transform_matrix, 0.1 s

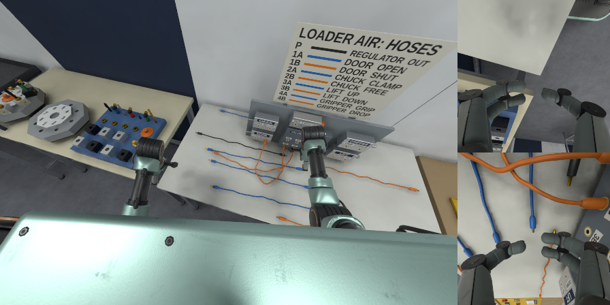R 490 -365 75, -4 -26 -97, 98 -17 0, 21, tips 0 -20 129, 12 19 131, -12 19 130. L 371 339 126, -1 26 -97, -100 -3 0, 22, tips 0 20 129, 12 -19 130, -12 -19 131. Base. Camera 120 4 787, 50 3 -87, 6 -100 0
right matrix: 0.169 0.985 -0.044 0.490 0.951 -0.175 -0.256 -0.365 -0.260 0.001 -0.966 0.075; gripper: 0.021; thumb: 0.000 -0.020 0.129; index: 0.012 0.019 0.131; middle: -0.012 0.019 0.130
left matrix: 0.027 -1.000 -0.006 0.371 -0.966 -0.027 0.258 0.339 -0.258 -0.001 -0.966 0.126; gripper: 0.022; thumb: 0.000 0.020 0.129; index: 0.012 -0.019 0.130; middle: -0.012 -0.019 0.131
base: 0.000 0.000 0.000

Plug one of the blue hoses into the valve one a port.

right matrix: 0.168 0.985 -0.044 0.489 0.951 -0.173 -0.256 -0.365 -0.260 0.001 -0.966 0.065; gripper: 0.022; middle: -0.012 0.018 0.130
left matrix: 0.027 -1.000 -0.006 0.371 -0.966 -0.027 0.258 0.339 -0.259 -0.001 -0.966 0.126; thumb: 0.000 0.021 0.129; index: 0.012 -0.020 0.131
